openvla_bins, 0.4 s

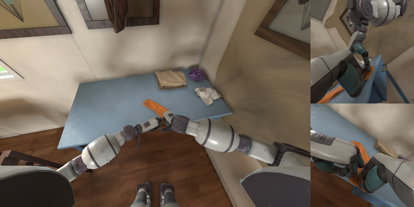R 87 152 785, 0 60 80, -21 -78 58, 8, tips 22 44 153, 30 72 155, 6 72 155. L 46 162 787, 60 17 78, -62 71 33, 0, tips 30 -55 100, 26 -59 153, 8 -55 93. Base. Head 0 52. Camera 1542, 0 -61 -79

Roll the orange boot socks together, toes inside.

131 124 118 165 122 133 39 128 125 128 128 131 128 128 131 128 128 128 128 128 128 128 0 128 128 128 128 129 128 128 128 128 128 128 128 128 128
